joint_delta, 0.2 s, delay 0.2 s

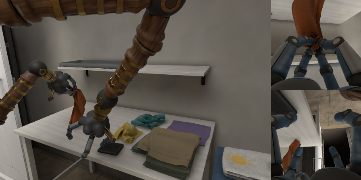R joints 56 99 -144 127 61 -8 -47, 465 -187 110, 10 56 -82, -59 70 40, 130, tips 0 -75 179, 75 0 179, 0 75 179, -75 0 179. L joints -7 6 -17 129 -27 -86 -20, 681 115 275, 80 15 -58, -53 62 -57, 11, tips 0 16 179, 20 0 179, 4 -14 181, -8 0 183. Torso joints 434. Base. Camera -96 -759 545, 85 46 -25, 47 -88 -3

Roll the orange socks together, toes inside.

R500500500500500500500501t500500500i500500500m500500500r500500500 L511520511484517514490489t500484491i476499486m496528482r531500481 B500500500
